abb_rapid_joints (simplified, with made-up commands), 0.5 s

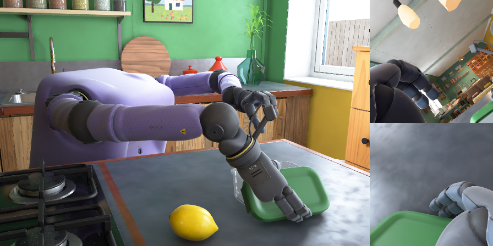R joints 112 44 -94 48 109 -60 77, 759 -376 49, 28 79 -54, 56 -59 -58, 83, tips 18 -17 102, 26 94 106, 7 94 106. L joints 114 4 -99 75 -2 -25 106, 671 -172 140, 56 -59 -59, -42 41 -81, 44, tips 17 -10 106, 26 -70 107, 7 -70 107. Torso joints 203. Camera 826 -1036 329, -39 89 -23, 92 40 0
T_ROB_R: MoveAbsJ [111.6,43.9,-94.3,48.0,109.5,-59.6,76.8], v10, fine, tool0;
T_ROB_R: g_MoveTo 82.6;
T_ROB_R: Set_thumb [18.1,-17.3,101.7];
T_ROB_R: Set_index [26.3,94.0,105.6];
T_ROB_R: Set_middle [7.2,94.0,105.6];
T_ROB_L: MoveAbsJ [113.7,3.7,-98.8,75.2,-1.8,-24.9,105.8], v10, fine, tool0;
T_ROB_L: g_MoveTo 43.8;
T_ROB_L: Set_thumb [16.7,-10.1,105.6];
T_ROB_L: Set_index [26.3,-69.6,106.8];
T_ROB_L: Set_middle [7.2,-69.6,106.8];
Set_torso [203.2];

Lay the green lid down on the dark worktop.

T_ROB_R: MoveAbsJ [111.4,43.7,-94.3,47.5,109.6,-59.7,76.5], v10, fine, tool0;
T_ROB_R: g_MoveTo 76.4;
T_ROB_R: Set_thumb [16.7,4.2,106.7];
T_ROB_R: Set_index [26.3,81.7,107.5];
T_ROB_R: Set_middle [7.2,86.5,106.5];
T_ROB_L: MoveAbsJ [113.6,3.6,-98.9,75.0,-1.8,-24.8,105.8], v10, fine, tool0;
T_ROB_L: g_MoveTo 43.6;
T_ROB_L: Set_thumb [16.9,-10.6,105.6];
